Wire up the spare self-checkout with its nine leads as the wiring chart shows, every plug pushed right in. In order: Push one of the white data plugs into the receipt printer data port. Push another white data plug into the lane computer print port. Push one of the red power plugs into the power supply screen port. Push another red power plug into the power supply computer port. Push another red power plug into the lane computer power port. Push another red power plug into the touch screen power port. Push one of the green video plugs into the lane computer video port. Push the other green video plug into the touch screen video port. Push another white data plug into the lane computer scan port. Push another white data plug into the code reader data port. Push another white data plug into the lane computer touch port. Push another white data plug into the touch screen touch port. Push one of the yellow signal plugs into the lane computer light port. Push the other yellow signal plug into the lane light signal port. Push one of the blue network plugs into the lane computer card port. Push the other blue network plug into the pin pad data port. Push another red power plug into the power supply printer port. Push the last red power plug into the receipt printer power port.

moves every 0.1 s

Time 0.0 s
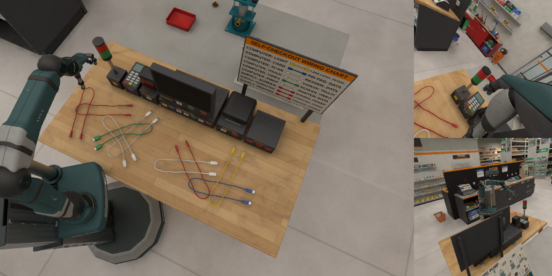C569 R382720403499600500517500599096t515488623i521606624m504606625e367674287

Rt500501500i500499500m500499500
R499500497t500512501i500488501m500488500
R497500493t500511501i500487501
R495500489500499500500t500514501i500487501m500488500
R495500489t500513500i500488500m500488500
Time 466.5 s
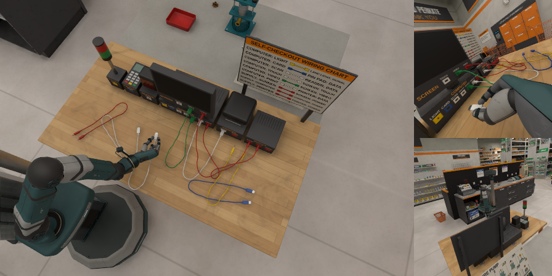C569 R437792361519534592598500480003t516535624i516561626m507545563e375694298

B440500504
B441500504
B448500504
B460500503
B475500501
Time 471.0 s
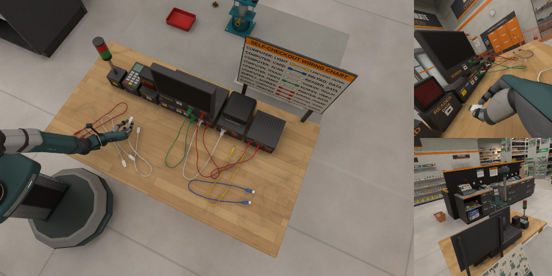C569 R405792381535534587593500462003t516534625i515561626m507545563e321702323

R508496499
R517490500499501500500
R529484499497502501500
R539479498496502501500
R546477498496503501500i502491497
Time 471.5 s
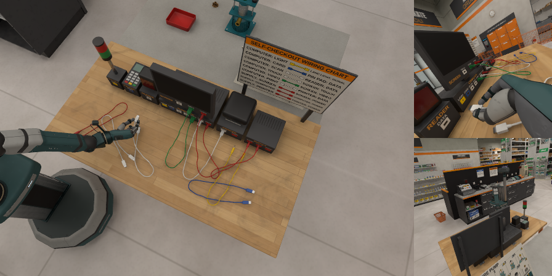C569 R416787381537537585592500460003t516534625i515561626m507545563e322701322

R550481497496503501500t501510497i502489497
R552493497495503502500t501512496i502488496
R553506496495503502500t502514495i502487495
R551517496496502501500t502515495i502485495
R548522497496502501500t502516495i503483494
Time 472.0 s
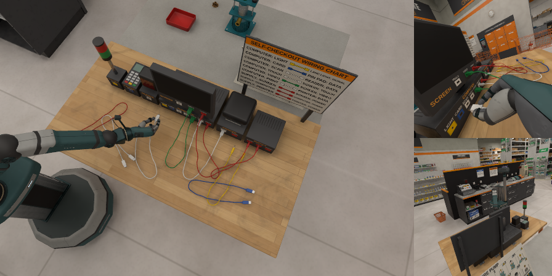C569 R442785381539545580590499457002t516535624i516560626m507545563e331712321

R541522500497501501500
R533519505
R524516511499499500500
R518514516
R513512517500498500500
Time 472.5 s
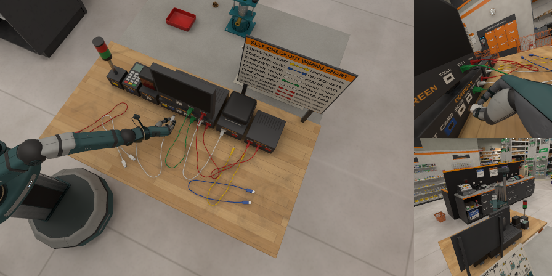C569 R458795386539548579590498457002t516535624i517560626m507545563e340731324

R509510515
R505505508
Rt502511496i501488496m500501499
Rt502507498i500492498
hold
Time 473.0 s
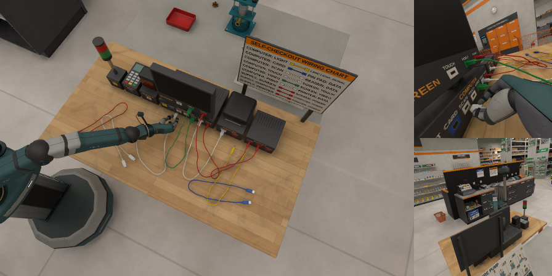C569 R461797390538548579591499458003t517534624i516560626m507545563e341738326

R500500500t501508498m500499501
hold
hold
R500499501500500501500
R501499502500500503500
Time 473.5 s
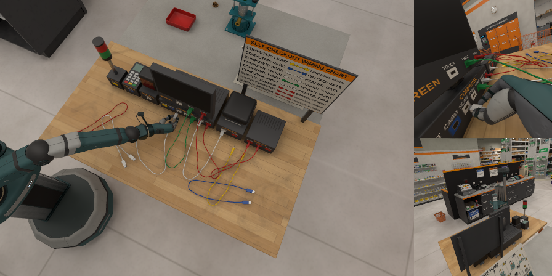C569 R461797390537548579591499458003t517534625i516561626m507544563e341738326

R502498503500500503500
R502499503501501503500
R502499502
R501500502500500501500
R501500502
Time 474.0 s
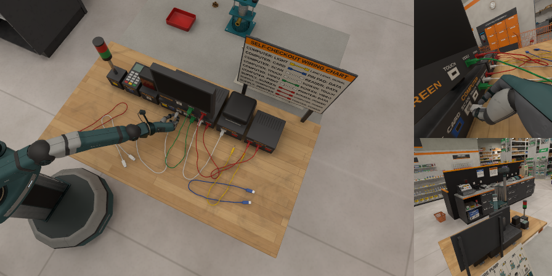C569 R462797392536549579590503457003t517534625i516561626m507544563e341740327

R501501501
R502501500
R502501500
R501501501
R501501501
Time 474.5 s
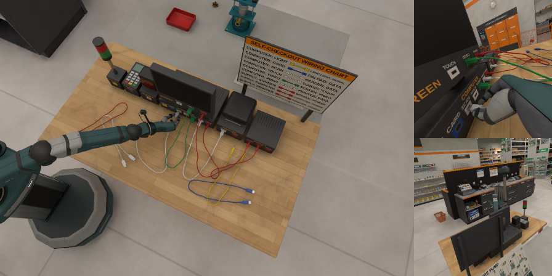C569 R462797392536549579590503457003t517534625i516561626m507544563e342742327

R502501501
hold
hold
R501500500t500509497i501490496
R500500500t501511497i502488496
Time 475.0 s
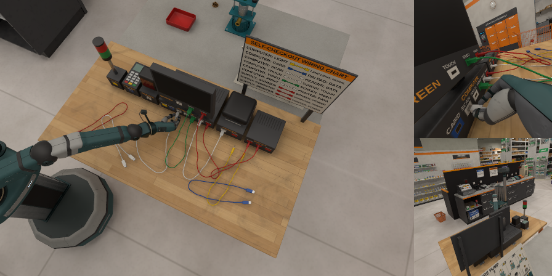C569 R463798392536549579590503457003t516534625i515560626m507544563e342743327

R499500501t501512496i502487496m500501500
Rt501511497i501489497m500501499
R499500502t501508498i501492498
hold
R501500502m500500501
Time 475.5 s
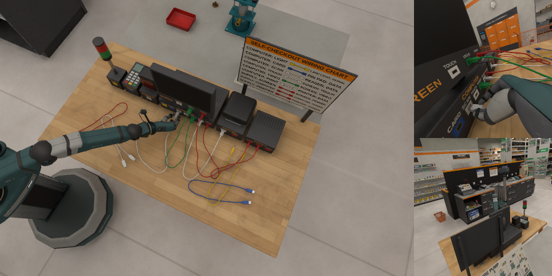C569 R462798393536549579590503457004t516534625i515561626m507545562e342743327

Rt501510497i502489496
R501501502t501512496i502488496
Rt502513495i502486495
Rt502515495i502485495m500500499
Rt502516495i503484494
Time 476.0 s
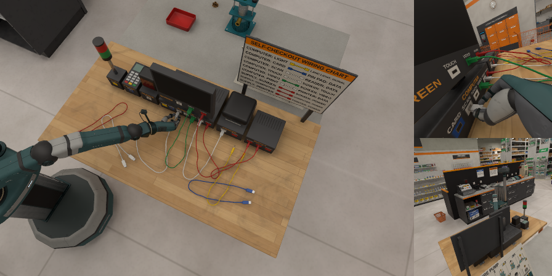C569 R463798393536549579590503458003t516535624i515560626m507545563e342744327

hold
hold
R500499502
R500499503
R500498503
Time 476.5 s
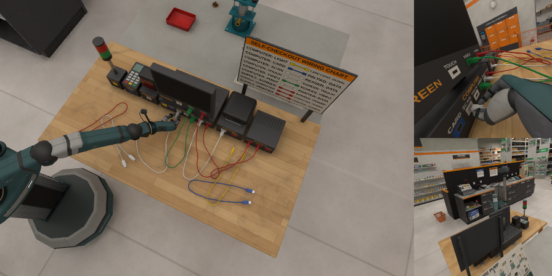C569 R463798393536549579590503458003t516535624i516560625m507545562e342744327

R500499503500500500500
hold
R501500503
R501500504
hold
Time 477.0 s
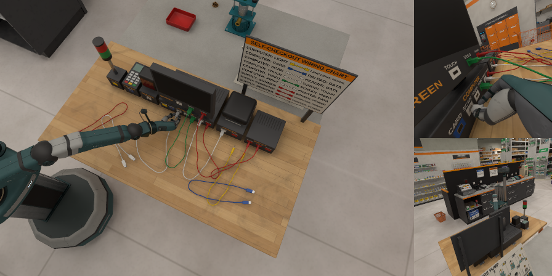C569 R463797393535549580590503458003t515535624i516560625m507545562e342744327

R500501504
R500502504
R500501505500499500500t504516495
hold
R500500505
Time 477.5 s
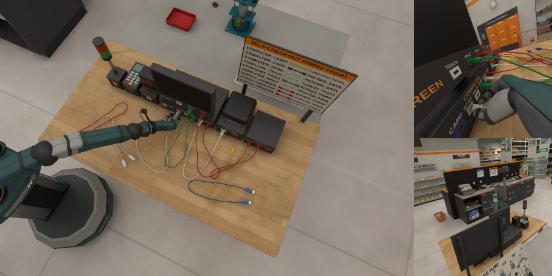C569 R463797393535549580591503458002t516535624i516560625m507545562e342744328

hold
hold
R500501505
hold
hold
R501501503t503513495i502486495
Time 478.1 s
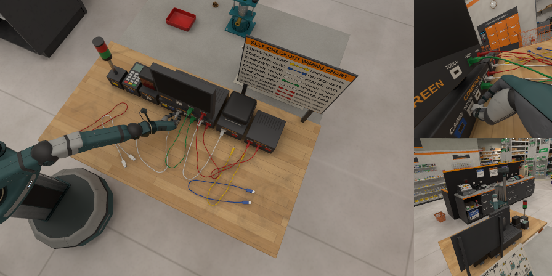C569 R463797393535549580591503458002t516535624i516560625m507545562e342745328

R501500502500500500500t503510497i501489497
Rt503508498i501491498
Rt503506498i501493498m500500501
R500502503t502505499i501494499m500499502
R500503503i501495499m500499503
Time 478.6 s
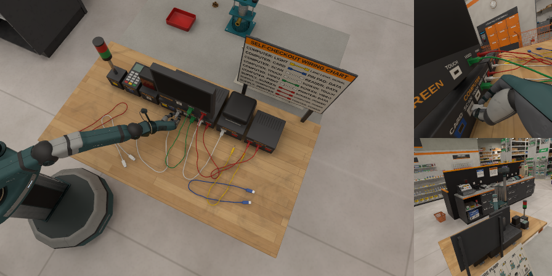C569 R463797394535549580591503458003t516534624i515561626m507545563e342745328

R500504502t501504499m500499503
R500504501t500503499m500500503
Ri500496498m500500503
R501503501i500496499m500500503
Rm500500503
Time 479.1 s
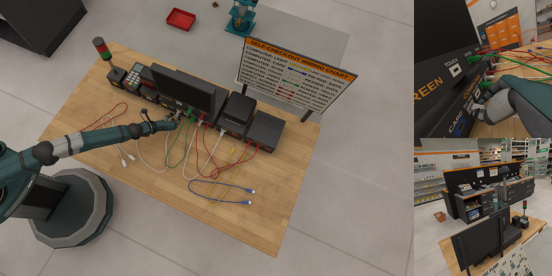C569 R463799394535549580591503458004t517534624i515561625m507544568e342746328

Rt499503499
R500501500
Rm499500501
R499501501i500497499
hold
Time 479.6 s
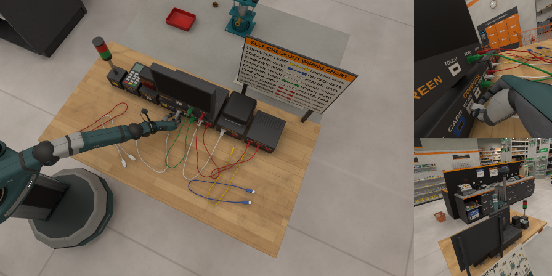C569 R463799394535549580591503458004t517534624i515561626m506544570e342746328

Rm500500501
Rt500505499i501495498
Rt500511497i502489496
Rt501518494i503482493m500500497
Rt501521492i503478492
R500499500i504479492
Rm500500497
R500498500i504479492m500500497
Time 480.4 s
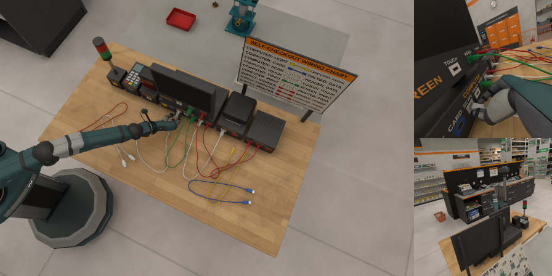C569 R463799394535549580591503458002t517535624i518560626m506544567e342746328

R500497501t501514496i501484495m500500497
Rt500516495i500482494m500500497
R500498501t501518494i502480492
Rt502521492i503478491m500501498
Rt502519493i503480492
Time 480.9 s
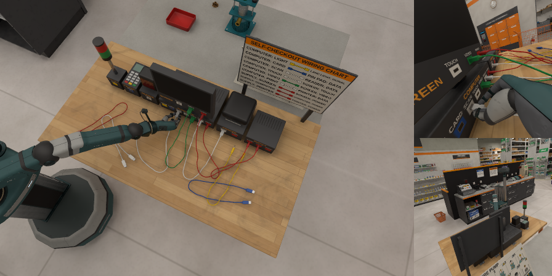C569 R463798394535549580591503458002t516535624i515560626m506545563e342746328

Rt503521492i504479491
hold
hold
R500499501t502520493i503480492
hold
R499499501t502518493i503481493
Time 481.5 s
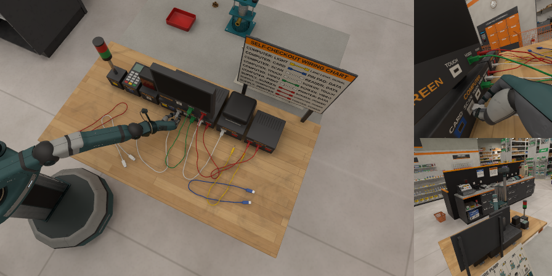C569 R463798394535549580591503458002t516535624i515560625m506545563e342746328

R499499501
R499499502t502518494i503482493
R500499503t502517494
R500499504
R500500505500499500500
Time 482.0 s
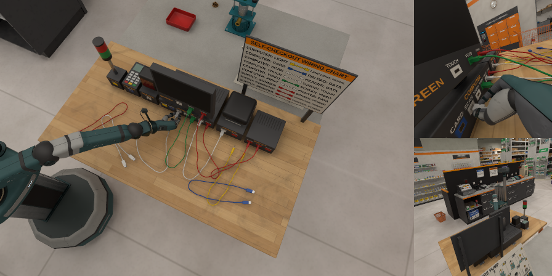C569 R463798394535549580591503458002t516535624i515560626m506545563e342746328

R500501507
R500501508
hold
hold
hold
